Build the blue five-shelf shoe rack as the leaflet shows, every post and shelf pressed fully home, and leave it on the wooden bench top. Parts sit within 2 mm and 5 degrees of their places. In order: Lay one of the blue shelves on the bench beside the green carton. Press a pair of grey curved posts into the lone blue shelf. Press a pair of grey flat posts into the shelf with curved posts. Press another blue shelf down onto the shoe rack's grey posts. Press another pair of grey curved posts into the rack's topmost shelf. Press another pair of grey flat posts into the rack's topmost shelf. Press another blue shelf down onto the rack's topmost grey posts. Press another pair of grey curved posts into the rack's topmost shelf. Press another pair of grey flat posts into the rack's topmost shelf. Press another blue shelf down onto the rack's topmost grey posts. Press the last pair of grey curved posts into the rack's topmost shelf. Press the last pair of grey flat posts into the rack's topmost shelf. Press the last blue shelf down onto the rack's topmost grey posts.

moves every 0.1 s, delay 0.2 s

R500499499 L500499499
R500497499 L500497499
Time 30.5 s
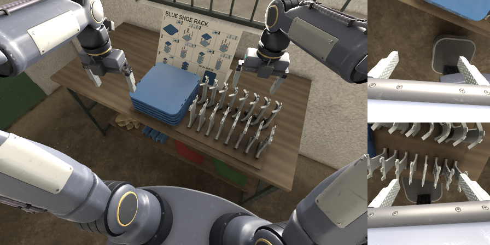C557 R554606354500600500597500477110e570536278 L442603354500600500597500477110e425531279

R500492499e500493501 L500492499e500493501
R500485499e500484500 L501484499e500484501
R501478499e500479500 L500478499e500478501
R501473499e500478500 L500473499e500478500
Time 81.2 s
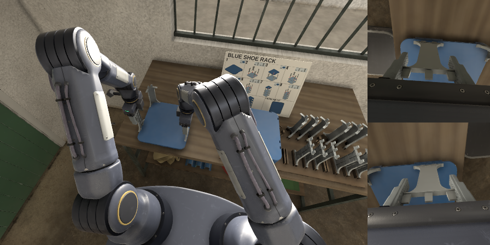C557 R501678363500600499478499402074e515566306 L441677376500600500523500597075e440555329

hold
R500503499 L501503499
R500507499 L501507499
R501509499 L501509499
R501509499 L501508499
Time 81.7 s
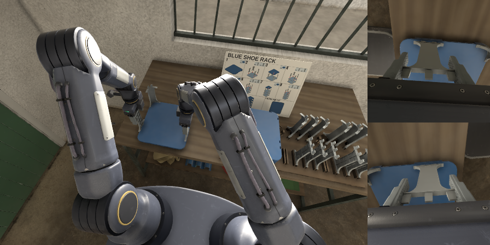C557 R501679363500600499478499402074e514567307 L441678376500600500523500597075e440556330

L501505499
R501505499
hold
hold
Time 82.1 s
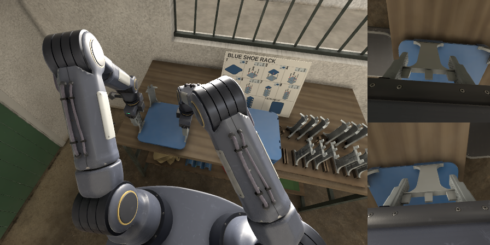C557 R500681363500600500478499402074e514569308 L441681377500600500522500597075e440558332

R501505499500500500520 L500502499500500500520
hold
hold
hold
hold
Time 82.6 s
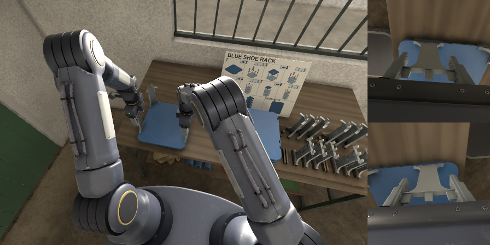C557 R501682363500600499478499402088e514570308 L441681377500600500522500597075e440558332

L501500498
R501490498 L501491498
R501477498 L501477498
R501465499 L501464499
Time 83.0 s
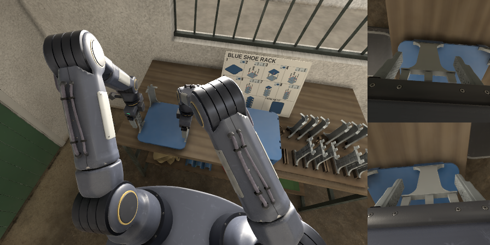C557 R501682363500600499478499402094e514568307 L441681376500600500522500597095e440557331

R500456499 L501456499
R504460499500498500460 L503460499500502500460e495482480
R510473499500494500460 L509472499500506500460
R525485500500486500460 L522484500500513500460
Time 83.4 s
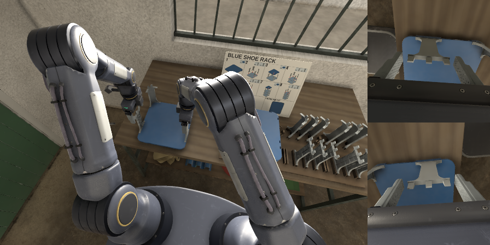C557 R500667363500600500478500402094e516559302 L441666376500600501523500597095e439548322

R541492500500477500500 L538491501500523500500
R554494500500469499470 L550494501500532501470
R560496499500463499500 L555496500500537501500
R562497499500460499500 L557497500501540501500
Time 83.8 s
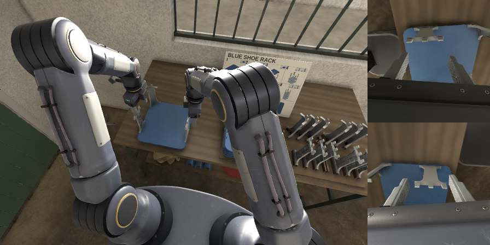C557 R513660363500600500504500400058e528553302 L453660377500600500547500588059e443546321

R562498498500459499500 L556498500501541500500
R557499497500459499500 L552499499500540500500
R555499497500459500500 L550499499500540500500
R553499498500460500500 L547499498501540500500
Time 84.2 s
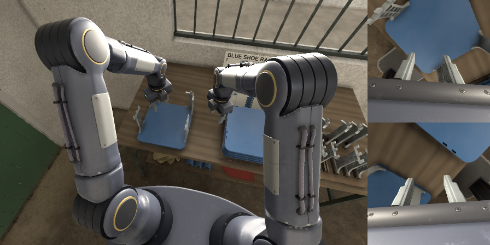C557 R542660362502600501565499424050e548550303 L479659377499600501592500540050e450549324

R552500497501459499500 L546500498501541500500
R550501497501459499500 L545501497501541500500
R547501497501459500500 L543502497501540499500
R546502497500459500500 L541502498501540499500
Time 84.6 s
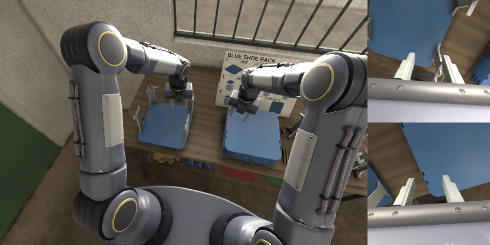C557 R561660362501600502594500467050e567550300 L496659377500600502599500489050e457553328

R545503496501459500500 L540503498500540499500
R545505496501459500500 L540504498500541499500e513521515
R543506497501460500500 L538506497501541499500e514522514
R543507497501459500500 L538508498501541499500e517524513
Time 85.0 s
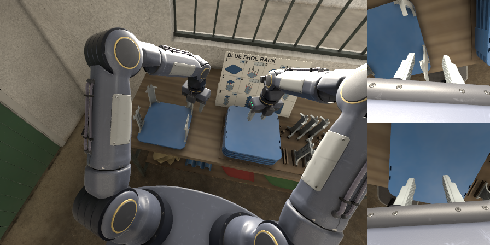C557 R581661360499600503597500526050e583553297 L514660376502600502576499435050e462560334

R543509497500459500500 L539509498501540499500e521526513
R545512498500460500500 L540512499501539499500
R547516500501460500500 L543516501500540499500
R543516500501466501500 L539516502500534499500
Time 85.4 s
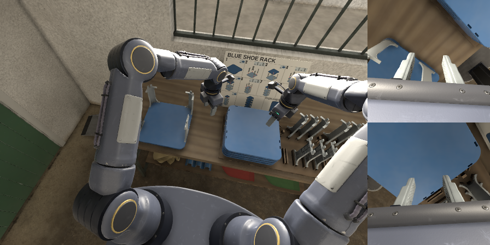C557 R600665360497600503565500576050e597561294 L531664375504600501525500403050e471570339

R534513501500474500500 L532513501500525499500
R521508500500484500500 L519508500501515499500
R508503500 L507503500501507500500
L500500500
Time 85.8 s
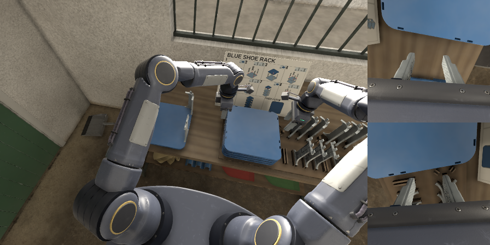C557 R616671360495600501525500597050e605571294 L546671376505600498481499402050e481582340

R498499500501500499500
hold
hold
hold
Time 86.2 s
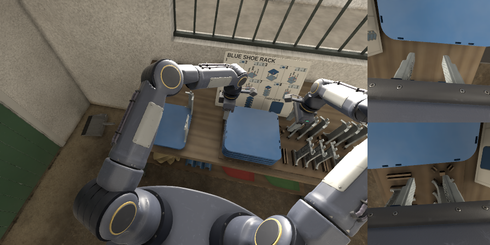C557 R618672360495600502522499598050e605572294 L547671376504600499477500403050e481583340

hold
R497498500 L498499500
hold
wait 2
R498511499 L500511499500500499500
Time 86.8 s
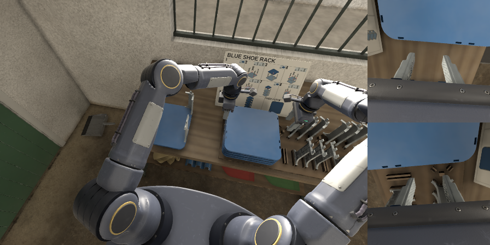C557 R617672360495600502522499597050e605571294 L547671376504600499477500403050e481583340

R497523499499500501500 L500524499
R498532499 L500533499
R498532500 L501532499
R497525499 L501525498
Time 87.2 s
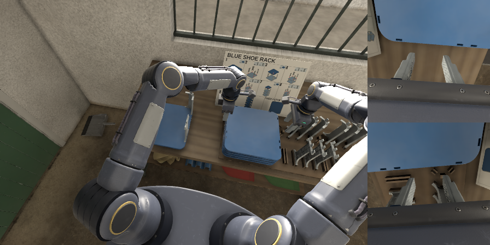C557 R617680360494600501522501598050e606577297 L548680376505600498477500403050e483587341

R495513500 L502514498
R493504500 L505505498
R491501501 L507501497
L505499497
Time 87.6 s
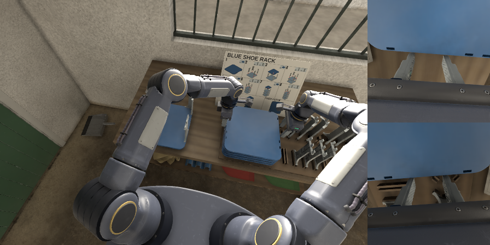C557 R616688360494600501522501597050e606581299 L549688376505600499477500403050e485592342

R492500501 L505499497
hold
hold
R489491502 L502491498
